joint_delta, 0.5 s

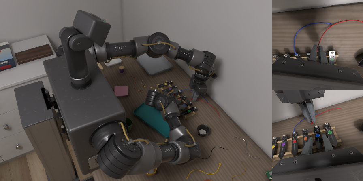R joints 49 -2 -76 94 -42 -97 -62, 546 74 34, 80 -1 -60, -2 -100 0, 33. L joints 93 -9 -131 39 -68 35 127, 639 84 38, -8 2 -100, -28 -96 0, 8. Torso joints 759. Base. Camera -58 -651 1075, 30 63 -71, 90 -44 -1

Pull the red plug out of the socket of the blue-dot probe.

R524428485442499520490500 L519539479567540482337493 T497 B500500500
